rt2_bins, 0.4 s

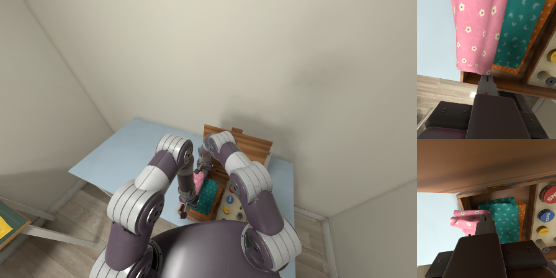R 498 -57 117, -1 0 -100, -49 -87 1, 2. L 302 49 117, 1 0 -100, -49 -87 -1, 2. Base. Camera 23 -11 939, 68 -9 -73, -14 -99 0

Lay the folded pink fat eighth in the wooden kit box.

0 113 108 98 128 128 128 242 114 108 98 128 128 128 244 128 128 128
